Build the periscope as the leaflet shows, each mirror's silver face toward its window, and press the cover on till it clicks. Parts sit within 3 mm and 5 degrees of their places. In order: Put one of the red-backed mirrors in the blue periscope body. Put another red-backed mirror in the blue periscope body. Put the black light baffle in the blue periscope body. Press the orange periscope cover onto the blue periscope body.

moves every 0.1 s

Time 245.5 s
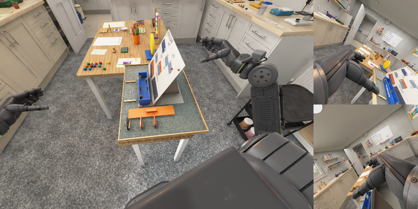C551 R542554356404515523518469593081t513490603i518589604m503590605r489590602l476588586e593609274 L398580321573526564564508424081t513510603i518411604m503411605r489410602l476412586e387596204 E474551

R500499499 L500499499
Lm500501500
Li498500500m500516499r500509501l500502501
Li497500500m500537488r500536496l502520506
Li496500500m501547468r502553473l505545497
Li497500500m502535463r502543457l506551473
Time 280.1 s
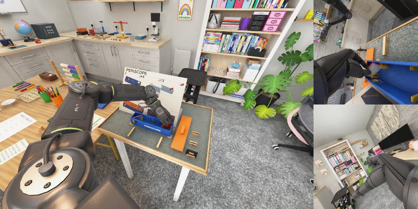C539 R631559242481515597592469523081t513490603i518589604m503590605r489590602l476588586e577614160 L512630364540591514458505591000t512466605i513452606m505463558r492465551l482467546e434564337 E540539

L503504501
L503507501
L502509500
L500510500
L499509499t501495498i501505498m500500499l500499500
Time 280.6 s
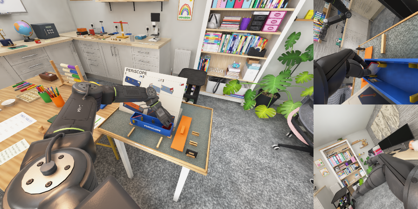C539 R631559242481515597592469523081t513490603i518589604m503590605r489590602l476588586e577614160 L513633365540591513458505591000t512466605i513452606m505463558r492465551l482467546e436565337 E540539

L499506499t500498500i500502500
Lt500501500i500499500m500500501l500501500
Lt500501500i500499500m500500501l500501500
Lt500502500i500498500
Lt500502500i500498500
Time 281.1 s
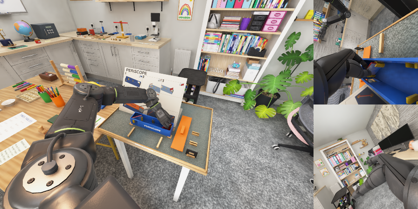C539 R631559242481515597592469523081t513490603i518589604m503590605r489590602l476588586e577614160 L513635365540591514458505591000t512468605i513451606m505463558r492465551l482467546e437566337 E540539

Lt500507500i499495500r500500501l500500501
Lt500507499m500500502r500501502
Lt500505499i499498499r500501504l500500502
Lm500500502r500501503l500499502
Lm500500502l500500502
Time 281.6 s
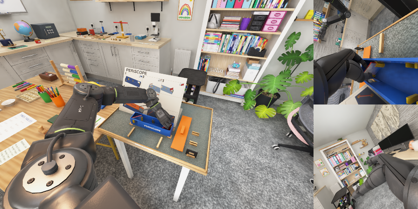C539 R631559242481515597592469523081t513490603i518589604m503590605r489590602l476588586e577614160 L513635365540591514458505591007t512475604i513447605m505463560r492466554l482467548e437566337 E540539

Lr500500501l501500502
Lm500500502
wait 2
L500488499t500502500i500498500
L500476498500498500500e493488499
L504468493499490500500e485485496
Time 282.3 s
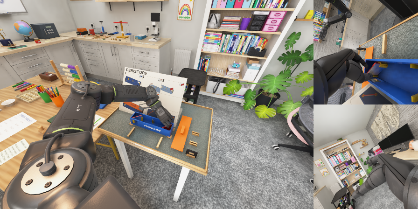C540 R631559242481515597592469523081t513490603i518589604m503590605r489590602l476588586e577614160 L513630365540591514457505590009t512476604i513445605m505463563r492466555l483467550e436564337 E540539

L508470487498479500500e478483493
L512479482497470500500e475488490
L514490479497465501500e477491490
L515497478497463501500e482492492
L515500478497462501500e490489496
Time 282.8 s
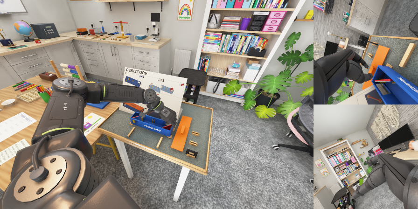C539 R631559242481515597592469523081t513490603i518589604m503590605r489590602l476588586e578614160 L518624358527592527421506560010t512477604i513445605m505463563r492466555l483467550e427559334 E540539

Re500499500 L515499479498464500500e497486498
L514498480498468499500e502489501
Re502501501 L514498479497469499500e504500502
L515499479497468499500
L516499480498464500500
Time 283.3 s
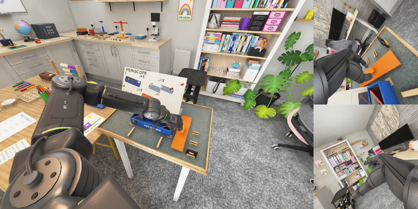C539 R631558242481515597592469523081t513490603i518589604m503590605r489590602l476588586e578614161 L524624349511594533401506515010t512477604i513445605m505463563r492466555l483467550e427556334 E540539

L517498482498462499500
L517498482498461499500
L517498481498460499500
L517499480498460500500
L517500479498461501500e559507514
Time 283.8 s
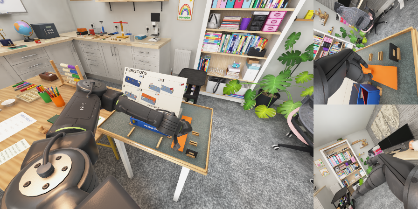C539 R631559242481515597592469523081t513490603i518589604m503590605r489590602l476588586e578614161 L531624341492595530409506458010t512477604i513445605m505463563r492466555l483467550e440563339 E540539

L518503477497462501500e575486512
Re500500499 L519505476497462502500e593449507
L518505478498462502500e603429494
L515504481499462503500e601430479
L514504483500464503500e585449472
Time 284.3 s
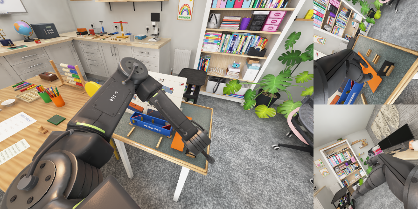C539 R631559242481515597592469523081t513490603i518589604m503590605r489590602l476588586e577614160 L538626330478596516445501417010t512477604i513445605m505463563r492466555l483467550e477546340 E540539

L511503485499471502500e564468472
L508503489499479502500e544484478
L504502494499488501500
hold
hold
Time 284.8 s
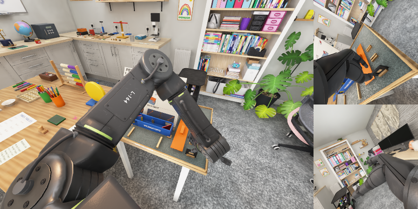C539 R631559242481515597592469523081t513490603i518589604m503590605r489590602l476588586e577614160 L541628327473596509467500406010t512477604i513445605m505463563r492466555l483467550e495538332 E540539

L499499499
hold
L499502499
L499511500500500501500e510502495
L499519501e514502493
L499520501e515506493
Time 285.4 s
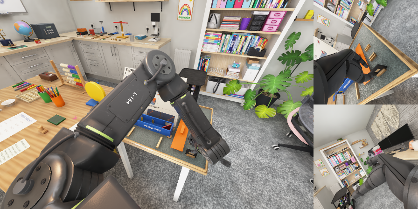C539 R631559242481515597592469523081t513490603i518589604m503590605r489590602l476588586e577614160 L541631326472596509467500406010t512477604i513445605m505463563r492466555l483467550e498538331 E540539

L499516500e510507496
L498510500e504505499
Le503504499
hold
Lt500496500i500502500
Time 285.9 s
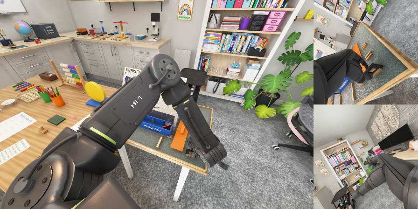C539 R631559242481515597592469523081t513490603i518589604m503590605r489590602l476588586e577614160 L541636327472596509467500406010t512477604i513445605m505463563r492466555l483467550e500540330 E540539

Lt500495500i500503500
L499499500i500503500
Lt500496500i500504500
Lt500496500
Lt500496500i500504500
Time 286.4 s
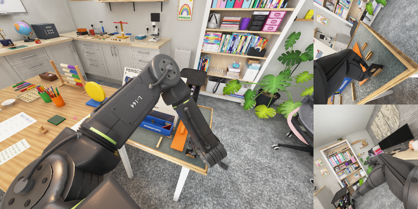C539 R631559242481515597592469523081t513490603i518589604m503590605r489590602l476588586e577614160 L541636327472596509467500406001t512470604i513450605m505463563r492466555l483467550e500540330 E540539

Lt500496500i500504500
Lt500496500i500504500
Lt500496500i500504500
Lt501497499i501503499m500500499
Lt501496498i501505498m500500497r500500498l500500498
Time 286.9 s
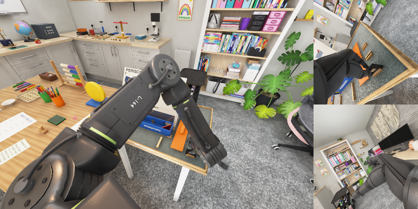C539 R631559242481515597592469523081t513490603i518589604m503590605r489590602l476588586e577614160 L541635327472596509467500406000t512467605i513453606m505463562r492466555l483467550e500540330 E540539

Lt501493498i501507498
Lm500500497r500500497l500500498
Lm500500497l500500498
hold
Lm500500498r499499498l500499499
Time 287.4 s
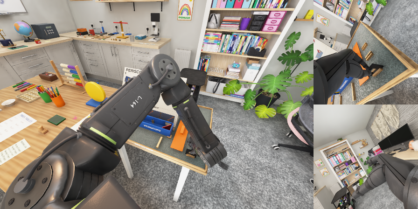C539 R631559242481515597592469523081t513490603i518589604m503590605r489590602l476588586e577614160 L541635327472596509467500406000t513467605i513453606m506463557r492466551l482467546e500540330 E540539

hold
hold
L498500500
L498500501
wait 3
L498491500
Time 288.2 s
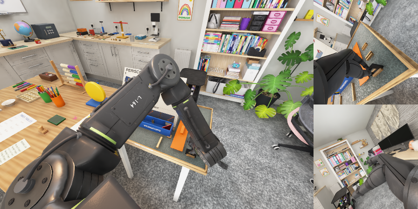C539 R631559242481515597592469523081t513490603i518589604m503590605r489590602l476588586e577614160 L541635327472596509467500406000t513467605i513453606m506463557r491466551l482466546e500540330 E540539

L498480500500501500500
L494466504501503500500e489466495
L488458510501506500500e480456495
L477460520501515501500e461458502
L467469529502524501500e438473514
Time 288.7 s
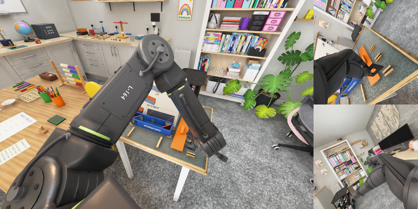C539 R631559242481515597592469523081t513490603i518589604m503590605r489590602l476588586e577614161 L538622330473595513460501408000t513467605i513453606m506463557r491466551l482466546e492527329 E540539

L460483534502531501500e419495523
L458493535503534501500e404516526
L459499534503535501500e397530520
L459501533503536501500e394537507
L459501533503536501500e393542493
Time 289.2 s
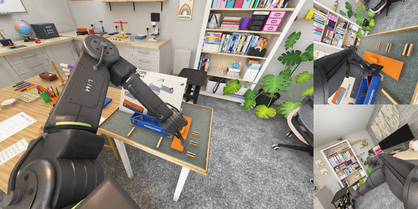C540 R631559242481515597592469523081t513490603i518589604m503590605r489590602l476588586e577614160 L522618345481594527421502439000t513467605i513453606m506463557r491466551l482466546e452532337 E540539

L458501534503536501500e397546480
L458502534503536501500e409548471
L459502535504536501500
L461501533504534501500
L464500532504532500500
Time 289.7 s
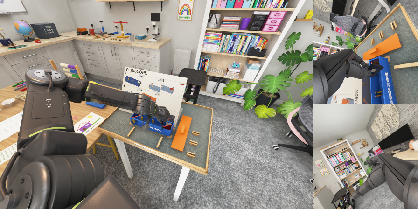C539 R631558242481515597592469523081t513490603i518589604m503590605r489590602l476588586e578613160 L505619360497593537401501488000t513467605i513453606m506463557r491466551l482466546e416550327 E540539

L467500530503530500500
L469500529503529500500
L473499524503525500500
L479499518502520500500
L488499511502513500500
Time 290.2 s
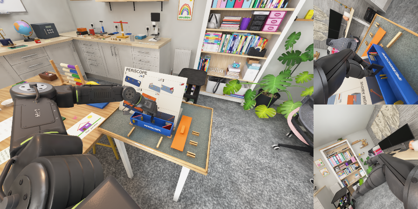C539 R631558242481515597592469523081t513490603i518589604m503590605r489590602l476588586e578613160 L492619372512591539404501528000t513467605i513453606m506463557r491466551l482466546e409556321 E540539

L494499505501507500500
hold
hold
hold
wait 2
L501499498
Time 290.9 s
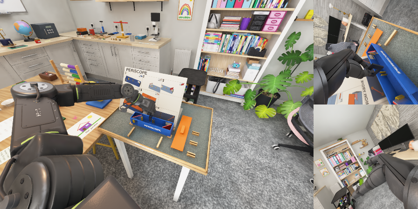C539 R631558242481515597592469523081t513490603i518589604m503590605r489590602l476588586e578613160 L491619374514591539406501534000t513467605i513453606m506463557r491466551l482466546e409556322 E540539

hold
L501499498
hold
hold
hold
L498500498499502497500
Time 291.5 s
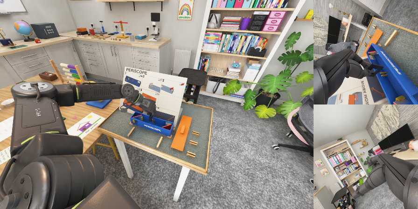C539 R631558242481515597592469523081t513490603i518589604m503590605r489590602l476588586e578613160 L491619374515591539406501534000t513467605i513453606m506463557r491466551l482466546e410556322 E540539

L496502497498504494500
L496504498
L497505499
L499505499
L500504499500500499500
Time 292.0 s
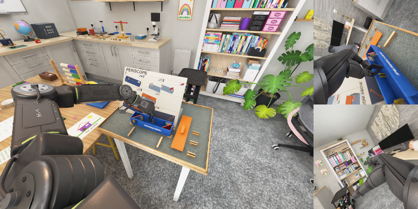C539 R631558242481515597592469523081t513490603i518589604m503590605r489590602l476588586e578613160 L490621373521591536407506537000t513467605i513453606m506463557r491466551l482466546e409557321 E540539

L499503497
hold
L498500496
L499500497
L499503498
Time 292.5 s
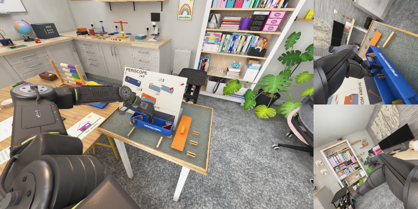C539 R631558242481515597592469523081t513490603i518589604m503590605r489590602l476588586e578613160 L490622372521591536407507537000t513467605i513453606m506463557r491466551l482466546e409557321 E540539

L500506499
L500506499e502501501
Le501502501
hold
L499499499
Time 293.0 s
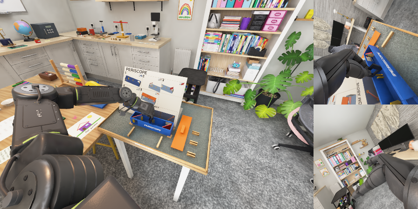C539 R631558242481515597592469523081t513490603i518589604m503590605r489590602l476588586e578613160 L490623372521591536407507537000t512467605i513453606m506463557r491466551l482466546e409557321 E540539

hold
L499499500
L500501502
L502504505
L502509504
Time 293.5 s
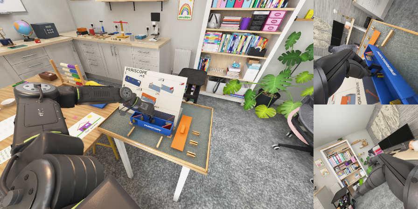C539 R631558242481515597592469523081t513490603i518589604m503590605r489590602l476588586e579613160 L491624374521591536407507537000t513467605i513453606m506463557r491466551l482466546e410557322 E540539

L501513502
L499516500
L499516499
L499516499
Re500500500 L500514499t500496498i501506498l500500499e505505504
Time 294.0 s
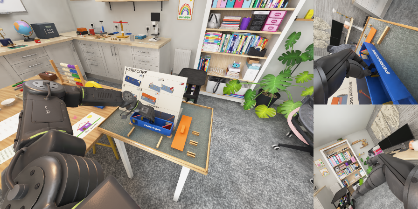C539 R631558242481515597592469523081t513490603i518589604m503590605r489590602l476588586e578613160 L491631374521591536407507537000t512467605i513453606m506463557r491466551l482466546e413556325 E540539

L500509499t500498499i500502499l500500499
Lt500501500i500499500l500500501
Lt500501500i500498500l500500501
Lt500502500i500498500
Lt500502500i499498500
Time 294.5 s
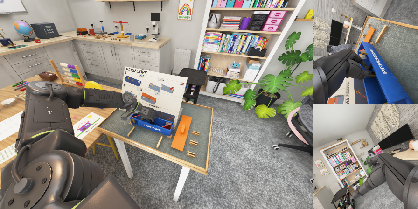C539 R631558242481515597592469523081t513490603i518589604m503590605r489590602l476588586e578613160 L491633374521591536407507537000t512469605i513451606m506463557r491466550l481466546e413557325 E540539

Lt500506500i499495500m500500501r500500501
Lm500500502r500500502l501501502
Lm500499503r500500503
Lm500500502l501501502
Lm500500502r500500502
Lr500500502l500500501
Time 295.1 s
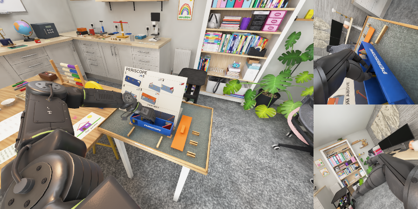C539 R631558242481515597592469523081t513490603i518589604m503590605r489590602l476588586e578613160 L491633374521591536407507537007t512474605i513446606m506463560r491466554l482467549e413557325 E540539

Lm500500502l500500501
L500492499
L500484499
L500477499m500500501
L499475499
L500477499
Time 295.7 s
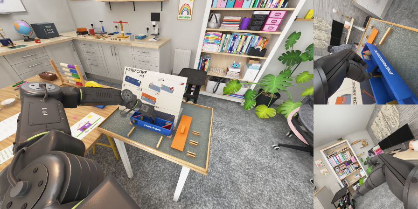C539 R631558242481515597592469523081t513490603i518589604m503590605r489590602l476588586e578613160 L491626374521591536407507537007t512474605i513446606m506463562r491466555l482467550e411557323 E540539

L500482499
L500490499
hold
hold
hold
Lt500501500i500499500m500500501
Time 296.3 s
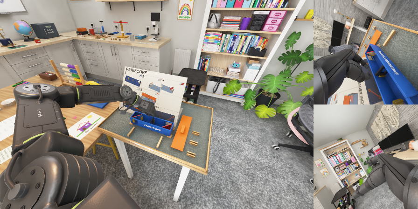C539 R631558242481515597592469523081t513490603i518589604m503590605r489590602l476588586e578613160 L491622374521591536407507537007t512474605i513446606m506463562r491466555l482467550e410557322 E540539

Lt500509502i500490502m499500510
Lt500521502i503477502m498489529
Lt500530499i506473499m497469539
Lt501527497i506476496m500451530
Li505486497m502461513
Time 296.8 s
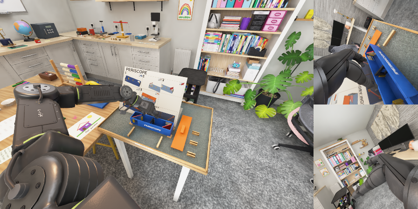C539 R631558242481515597592469523081t513490603i518589604m503590605r489590602l476588586e578613160 L491622374521591536407507537072t513506605i518417606m503426605r491466555l482467550e410557322 E540539

Lm502476502
hold
Lm500496500
hold
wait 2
L512499496499500500500t500495501i500504501m500501500
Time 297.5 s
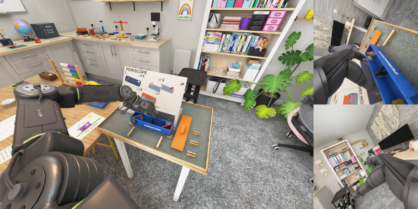C539 R631558242481515597592469523081t513490603i518589604m503590605r489590602l476588586e578613160 L491622374521591536407507537081t513510603i520411604m505411606r491466555l482467550e410557322 E540539

L526499492498501501500t500489501i500509501m500507500
Re500500500 L541500487498501503500t500485501i500513501m500511500e524495519
L550500484497501504500t499487500i500511500m500511500e530496523
L555501482497501504500t499488500i500510500m500511500e537496525
L557500482497501504500t500488500i500510500m500512500e541496525
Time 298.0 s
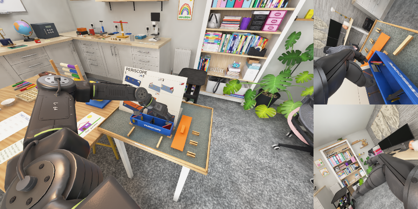C539 R631558242481515597592469523081t513490603i518589604m503590605r489590602l476588586e578613160 L510623368517593532407504538051t512491605i520429606m505426606r491466555l482467550e420555330 E540539

L556502482497501503500t500492500i500510500m500512500e546494524
L554505483497501503500t500496500i500500499m500500499e549494522
L550510484497501503500t500493499i500501499m500501499r500500499l500500499e549497519
L545515486498501503500t500501500i500501500m500502500r500500501l501500500e546501515
L535516488t500498500i500505500m500505500r500501500e539503511
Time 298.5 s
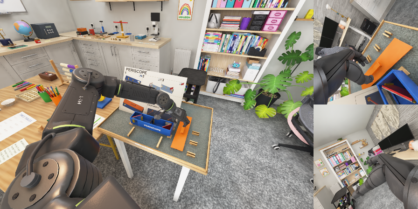C539 R631558242481515597592469523081t513490603i518589604m503590605r489590602l476588586e578613160 L532627362512595528408500539036t512483604i520435605m505434605r491466555l482467550e440553339 E540539

L524514492499500501500t500502500i500501500m500501500r500500501l500500501e529504507
L512508495t501500500m501500500e515501503
L504504498t500495499i500502500m500502500r500500499l500500499e509502502
Lt500501500i500502500m500502500r500501500l501500500
Lt500498500i500501500r500501500
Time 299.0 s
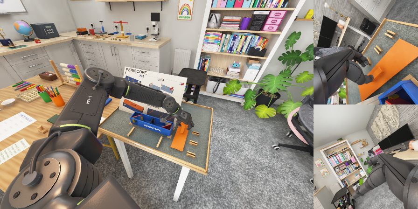C539 R631558242481515597592469523081t513490603i518589604m503590605r489590602l476588586e578613160 L537630360511596527408500539032t513482604i520438605m505436605r492467555l482467550e448554341 E540539

Lt500503500m500501500r500500501
Lt500502500
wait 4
L499508503500501500500t500499500
L500516506t501494500i500502500m500503500r500500499l500500499
L501520507t500499500i500500501m500501500l499500500
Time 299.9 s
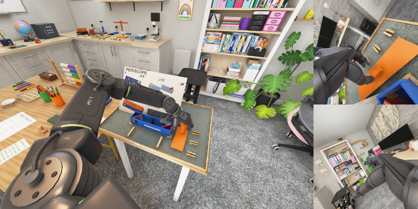C539 R631558242481515597592469523081t513490603i518589604m503590605r489590602l476588586e578613160 L536633361512596527408500540032t513482604i520438605m505438605r492466556l482467550e448556341 E540539

L502519506500501500500t500495500i500503500m500503500l500500499
L501516504t500502500i500501500m500500501l500500501
L501514503r500500501
L500509501m500499500
L500504500
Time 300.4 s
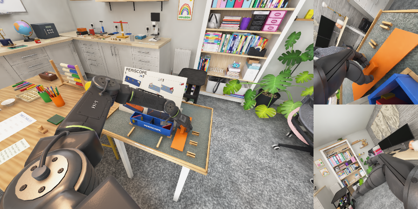C539 R631558242481515597592469523081t513490603i518589604m503590605r489590602l476588586e578613160 L537640363512596526408500540030t513482604i520439605m505439606r492467556l482468551e451562341 E540539

hold
Lt500498500i500503500m500503500l500500499
Lt500496500i500505500m500505500
Li500505500m500505500
Lt500496500i500505500m500505500
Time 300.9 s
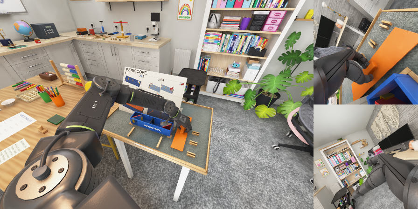C539 R631558242481515597592469523081t513490603i518589604m503590605r489590602l476588586e578613160 L537640363512596526408500540023t513479604i520443605m505443605r492466556l482467550e451562341 E540539

Lt500497500i500505500m500505500
Lt500497500i500505500m500505500
Lt500497500i500505500m500505500
Lt500501500m500505500
Lt500498499i499502499m500502499
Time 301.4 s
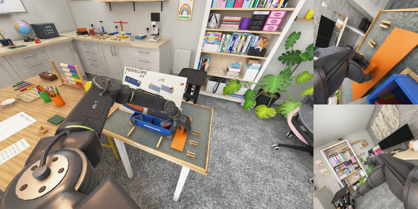C539 R631558242481515597592469523081t513490603i518589604m503590605r489590602l476588586e578613160 L537640363512596526408500540016t513478604i520449606m505450606r492466556l482468550e451562341 E540539

Lt500493498i499503498m500502498r500500498l501500499
Lt501487496i499504498m500503497l501500498
Lt501487497i499505499m500504498r500500497
Lt501489497m500505498l501500498
Li499506498r500500498l501500498
Lr500500498
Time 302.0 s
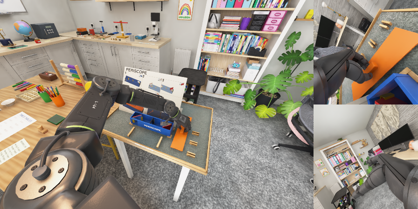C539 R631558242481515597592469523081t513490603i518589604m503590605r489590602l476588586e578613160 L537640363512596526408500540014t513476604i520449605m506449605r492467552l483467546e451562341 E540539

Lm499505498r500500498l500500498
hold
Lr500500498l500500498
L499497499
L500489495
L499480489r500499498l500499499e496482501
L494474473e486475498
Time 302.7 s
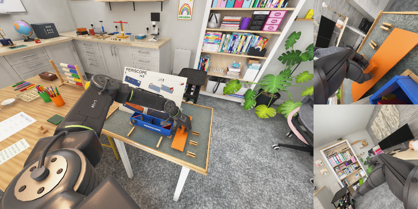C540 R631558242481515597592469523081t513490603i518589604m503590605r489590602l476588586e578613160 L537637362512596527409500540014t513476604i520449605m505449605r492467549l482467544e450559341 E540539

L488471457e477479496
L483470445e468488493
L480470443500498500500e462496490
L475474453500490500500e461501488
L471479468500479500500e462504487
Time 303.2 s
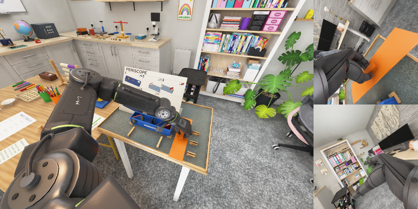C539 R631557242481515597592469523081t513490603i518589604m503590605r489590602l476588586e578613160 L530625342511596528407500537014t513476604i520449605m505449605r492466548l482466543e437553338 E540539

L469485488499470500500
L468491503499464499500
L468495513500462499500t500490497r500499499l500499500
L469497518500461500500
L469497521500462500500
